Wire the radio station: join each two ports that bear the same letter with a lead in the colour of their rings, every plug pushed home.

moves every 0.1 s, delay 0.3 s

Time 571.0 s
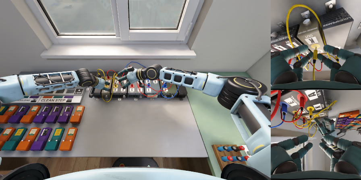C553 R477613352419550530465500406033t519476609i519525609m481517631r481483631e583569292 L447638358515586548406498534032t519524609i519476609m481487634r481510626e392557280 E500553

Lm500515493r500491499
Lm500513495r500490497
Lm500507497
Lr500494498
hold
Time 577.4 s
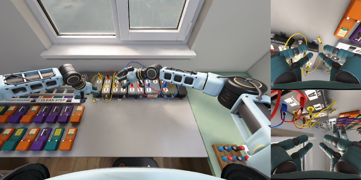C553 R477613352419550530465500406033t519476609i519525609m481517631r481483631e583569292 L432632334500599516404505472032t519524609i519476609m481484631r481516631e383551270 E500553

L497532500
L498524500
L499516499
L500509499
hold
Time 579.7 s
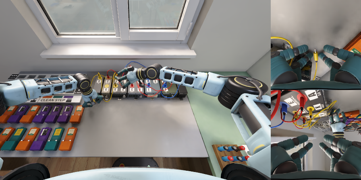C553 R477612352419550530465500406033t519476609i519525609m481517631r481483631e583568292 L431655334500600500415500447032t519524609i519476609m481485631r481516631e393561280 E500553

Lm500501500
Lr500499501
Lm500517495r500482495
Lm500518495
hold
Lr500488496
Lr500487496
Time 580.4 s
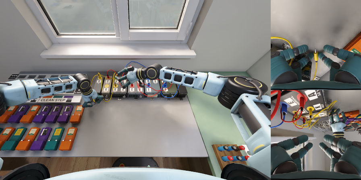C553 R477612352419550530465500406033t519476609i519525609m481517631r481483631e583568293 L431655334500600500415500447032t519524609i519476609m481488630r481512631e393561280 E500553

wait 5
L501500499
L501497499
L501491499
L501484499500500500500
L502476498501499501500e496487498
L504471498503498501500
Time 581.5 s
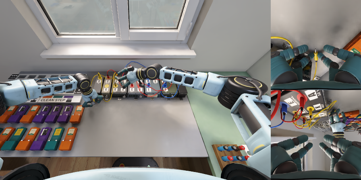C553 R477612352419550530465500406033t519476609i519525609m481517631r481483631e583568293 L431655334500600500415500447032t519524609i519476609m481489631r481512632e393561280 E500553

L507471498508494503500
L509473499514490504500
L513477500518486505500
L516481502520485506500
L521486503521485506500
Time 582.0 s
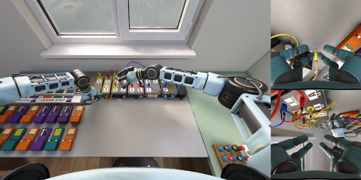C553 R477612352419550530465500406033t519476609i519525609m481517631r481483631e583568292 L432647334499600503417501445032t519524609i519476609m481489632r481512632e390557278 E500553

L524491504521485506500
L526499503521485506500
L526506502521484506500
L524514500522484506500
L521518500522485506500
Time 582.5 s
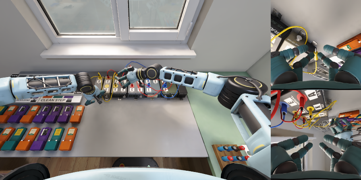C553 R477612352419550530465500406033t519476609i519525609m481517631r481483631e583568292 L438639336488595528428511431032t519524609i519476609m481489632r481512632e390554278 E500553

L517524498520487505500e530524519
L514526498516489504500
L510526498511493502500
L507523498
L504517498
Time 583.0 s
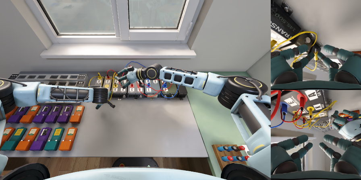C553 R477612352419550530465500406033t519476609i519525609m481517631r481483631e583568292 L446645337472582549442526423032t519524609i519476609m481489632r481512632e399562285 E500553

L501511498
L500506499
hold
hold
hold
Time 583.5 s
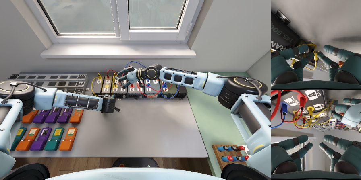C553 R477612352419550530465500406033t519476609i519525609m481517631r481483631e583568292 L448653336467577555447533422032t519524609i519476609m481489632r481512632e406569288 E500553

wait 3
L502500500
L504500500
L506501500
L506500500
L505500500
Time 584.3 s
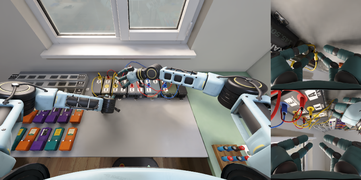C553 R477612352419550530465500406033t519476609i519525609m481517631r481483631e583569292 L449654337467577555447533422032t519524609i519476609m481489632r481512632e406569288 E500553

L504500500
hold
hold
hold
hold
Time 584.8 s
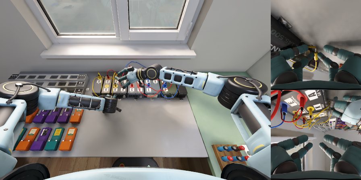C553 R477612352419550530465500406033t519476609i519525609m481517631r481483631e583569292 L451655337467577555447533422032t519524609i519476609m481489632r481512632e408570289 E500553

Lm500496500r500504500
Lm500493500r500507500
Lm500491500r500509500
Lm500494500r500506500
Lm500500499r500500499
Lm500503499r500497499
Lm500504500r500496499
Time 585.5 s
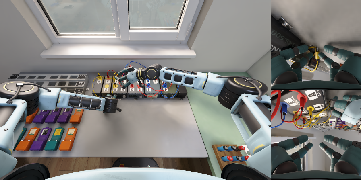C553 R477612352419550530465500406033t519476609i519525609m481517631r481483631e583569292 L451655337467577555447533422032t519524609i519476609m481484632r481517632e408570289 E500553

Lm500502500
hold
hold
hold
hold
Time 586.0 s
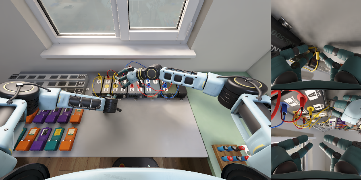C553 R477612352419550530465500406033t519476609i519525609m481517631r481483631e583569292 L451655337467577555447533422032t519524609i519476609m481485631r481516631e408570289 E500553

L501498498
L502496497
L502493495
L502490493
L501488491499502498500
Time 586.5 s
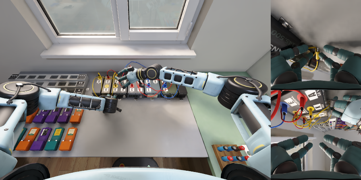C553 R477612352419550530465500406033t519476609i519525609m481517631r481483631e583569292 L451655337467577555447533422032t519524609i519476609m481485631r481516631e408570289 E500553

L500487490498504495500
L497488490497508490500
L496490491496511485500
L494491493495514482500e461480474
L494492494494516481500
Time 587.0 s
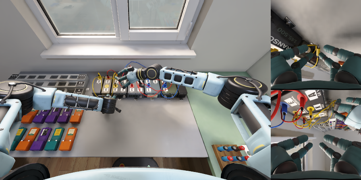C553 R477612352419550530465500406033t519476609i519525609m481517631r481483631e583569292 L451651334471579555446533423032t519524609i519476609m481485631r481515631e405568288 E500553

L493492494494516480500
L493493494494516480500
L492493494494516480500
L492494495494516480500
L492494496494516480500e481491473
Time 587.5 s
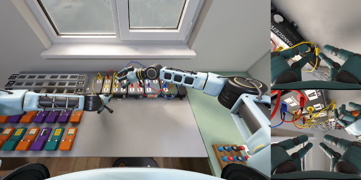C553 R477612352419550530465500406033t519476609i519525609m481517631r481483631e583568292 L450648332501586551440541431032t519524609i519476609m481485631r481515631e391561278 E500553

L492494496494516479500e485492477
L491494497495516480500e489497481
L491494499496515480500e491502483
L491495500497513483500e495509488
L493495500497511485500
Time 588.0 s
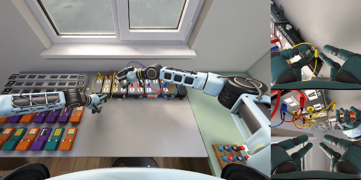C553 R477612352419550530465500406033t519476609i519525609m481517631r481483631e583569292 L447646329535586538439552440032t519524609i519476609m481485631r481515631e381557266 E500553

L496496499498508489500
L498496498499505492500
hold
L500498499
hold
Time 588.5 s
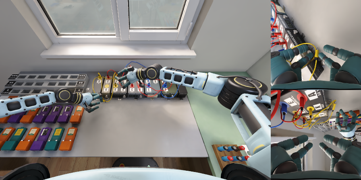C553 R477612352419550530465500406033t519476609i519525609m481517631r481483631e583569292 L444644329557577527442562447032t519524609i519476609m481485631r481515631e379559260 E500553

hold
hold
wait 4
L499501500501503500500
L497504502502506500500
L494507506504511500500
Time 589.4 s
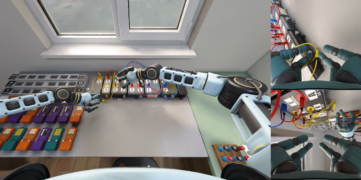C553 R477612352419550530465500406033t519476609i519525609m481517631r481483631e583569292 L444644329560576526443563447032t519524609i519476609m481485631r481515631e378560259 E500553

L493509509505515501500
L492510512506516501500
L494510512505514500500
L496508511504509500500
L499506510
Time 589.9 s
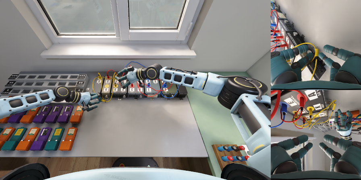C553 R477612352419550530465500406033t519476609i519525609m481517631r481483631e583569293 L442646331562575522437565457032t519524609i519476609m481485631r481515631e379562261 E500553

L500504507
L500503505
hold
hold
hold
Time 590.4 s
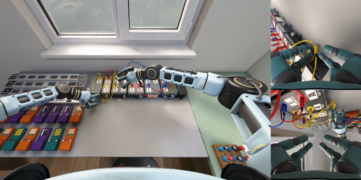C553 R477612352419550530465500406033t519476609i519525609m481517631r481483631e583568292 L441649335565574518433566467032t519524609i519476609m481485631r481515631e382566265 E500553

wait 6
L500499500
L500500501
hold
hold
hold
hold
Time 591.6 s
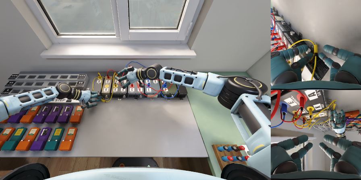C553 R477612352419550530465500406033t519476609i519525609m481517631r481483631e583569292 L440650336564574518433566467032t519524609i519476609m481485631r481515631e383567266 E500553

Lm500512497r500487497
hold
Lr500489497
Lm500511496r500490496
Lm500514494r500484492
Lr500479489
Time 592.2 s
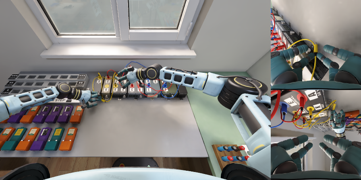C553 R477612352419550530465500406033t519476609i519525609m481517631r481483631e583569292 L440650336564574518433566467032t519524609i519476609m481490630r481509631e383567266 E500553

Lr500477487
hold
Lr500478487
hold
hold
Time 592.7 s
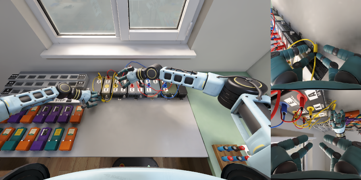C553 R477612352419550530465500406033t519476609i519525609m481517631r481483631e583569292 L440650336564574518433566467032t519524609i519476609m481490631r481507630e383567266 E500553

Lm500492500r500514501
Lm500489499
Lm500487499r500514500
Lm500494500r500510501
Lm500502500r500501501
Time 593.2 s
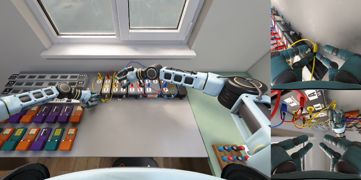C553 R477612352419550530465500406033t519476609i519525609m481517631r481483631e583569292 L440650336564574518433566467032t519524609i519476609m481487631r481509629e383567266 E500553

Lm500506501r500497501
Lr500495500
Lm500504500r500496500
Lm500502500
hold
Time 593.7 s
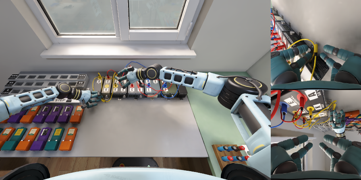C553 R477612352419550530465500406033t519476609i519525609m481517631r481483631e583569292 L440650336564574518433566467032t519524609i519476609m481482631r481519631e383567266 E500553

hold
L501499498
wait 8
Lm500509499r500491499
hold
hold
Lm500506499r500494499
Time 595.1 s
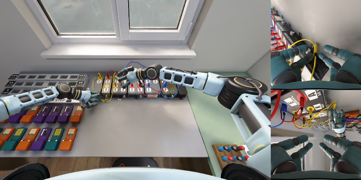C553 R477612352419550530465500406033t519476609i519525609m481517631r481483631e583569292 L440650336564574518433566467032t519524609i519476609m481484631r481515631e383567266 E500553

Lm500509498r500491498
Lm500512496r500488497
Lm500515494r500486495
Lm500517492r500483493
Lm500520490r500482491
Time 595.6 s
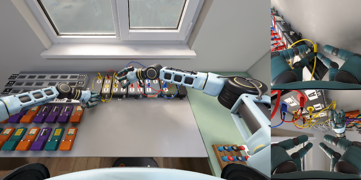C553 R477612352419550530465500406033t519476609i519525609m481517631r481483631e583569292 L440650336564574518433566467032t519524609i519476609m481490631r481510631e383567266 E500553

Lm500521488r500481489
hold
hold
L500495498
L499489498m500503498r500497498
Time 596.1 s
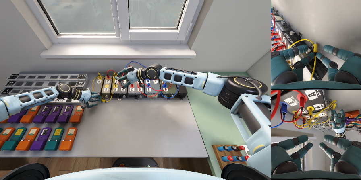C553 R477612352419550530465500406033t519476609i519525609m481517631r481483631e583569292 L440650336564574518433566467032t519524609i519476609m481491632r481508632e383567266 E500553

L499479498m500505497r500495497
L500471499502501502500m500508496r500492496
L502467500506505507500m500511495r500489495
L504467502511510513500m500514494r500486494e495478498
L505470504514513518500m500517492r500484493
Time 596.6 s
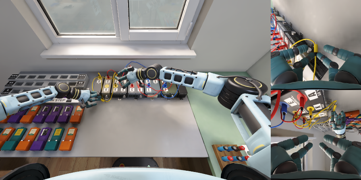C553 R477612352419550530465500406033t519476609i519525609m481517631r481483631e583569292 L440647336564574518433566467032t519524609i519476609m481490631r481510631e382565265 E500553

L506472507516514520500
L507475509516515521500
L508478512517515521500m500504499r500496499
L509481515517515521500m500506498r500494498
L510484518517515521500m500509497r500491497
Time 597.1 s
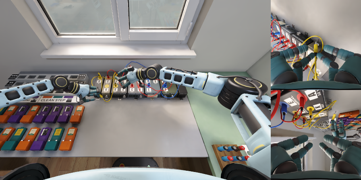C553 R477612352419550530465500406033t519476609i519525609m481517631r481483631e583569292 L441636337554581522419557484032t519524609i519476609m481491631r481509631e380557263 E500553

L511487521517515521500m500512496r500488496
L511490523517515521500m500515494r500486494
L510495524517514521500m500517492r500483492
L510499525516514520500
L509504525513510515500
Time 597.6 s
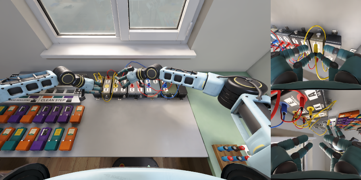C553 R477612352419550530465500406033t519476609i519525609m481517631r481483631e583569292 L443629344535588532406532514032t519524609i519476609m481491631r481509631e382553268 E500553

L509506524509507510500e519500523
L506506518
L504505512
hold
L502501502
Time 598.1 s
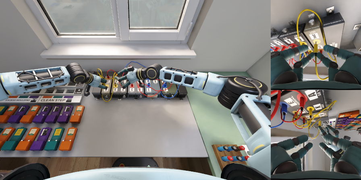C553 R477612352419550530465500406033t519476609i519525609m481517631r481483631e583568292 L447629354520587545406504533032t519524609i519476609m481491632r481509631e388552276 E500553

L501500500
L501500500
hold
hold
hold
hold
